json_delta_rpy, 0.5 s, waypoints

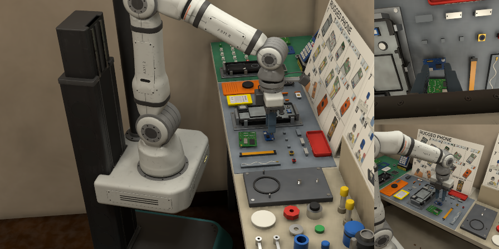R 406 -30 45, 0 0 -100, 30 -95 0, 26. Camera 584 -1363 930, -25 80 -55, 96 26 -6

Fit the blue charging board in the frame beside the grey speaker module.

{"arm": {"position": {"x": 3.0, "y": -3.1, "z": -9.3}}}
